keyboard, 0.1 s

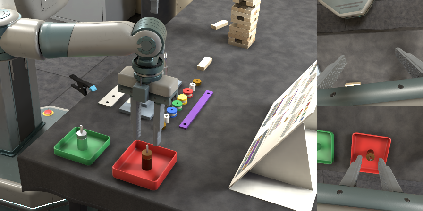R -10 743 1015, 0 100 0, 90 0 -43, 42. L 26 692 1731, 0 100 0, 34 0 94, 128. Camera 843, 1 54 84, 100 -2 0

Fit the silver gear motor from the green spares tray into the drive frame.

R> a16 r3 w7
